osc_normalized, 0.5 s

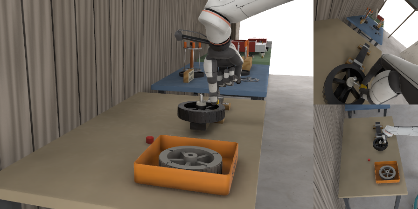R 755 -273 121, 0 -1 -100, 24 -97 1, 0, tips 22 51 176, 23 81 178, 9 63 92, -14 60 82, -31 59 75. Camera 269 808 382, 54 -81 -24, -83 -55 0

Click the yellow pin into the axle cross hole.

[0.080, 0.034, 0.001, 0.000, 0.000, 0.000, 1.00, 0.037, 0.212, -0.129, 0.051, -0.201, -0.144, 0.001, 0.006, -0.019, 0.002, 0.007, -0.019, -0.005, 0.005, -0.014]
